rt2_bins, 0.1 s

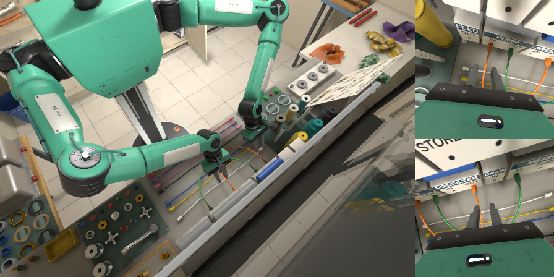R 628 71 142, 50 -4 -87, -8 -100 0, 24. L 625 297 139, 50 2 -86, 5 -100 1, 30. Base. Camera 756 -107 923, -35 28 -89, 63 78 0

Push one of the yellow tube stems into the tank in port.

0 122 115 128 128 128 114 200 119 131 126 129 128 138 186 128 128 128
